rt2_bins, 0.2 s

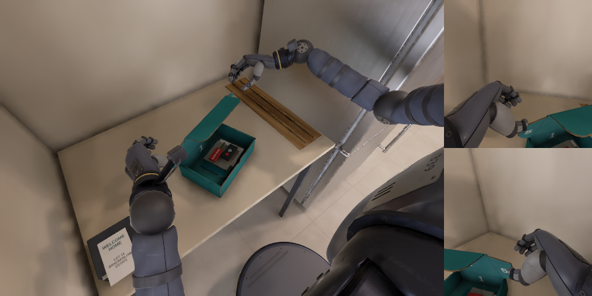R 630 -131 1024, -1 75 -66, 92 26 29, 38, tips 15 20 124, 21 73 126, 4 73 125, -13 74 122, -27 76 109. L 511 213 1038, 48 -57 -66, -87 -39 -29, 38, tips 15 -21 124, 21 -73 125, 4 -73 126, -12 -74 122, -27 -76 109. Base. Camera 145 273 1474, 51 -34 -79, -58 -81 -2

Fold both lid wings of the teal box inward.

0 128 128 128 128 128 128 155 128 128 128 128 128 128 128 128 128 128 128 128 128 128 128 121 132 121 128 128 128 154 128 128 128 128 128 128 128 128 128 128 128 128 128 128 128 128 128 128
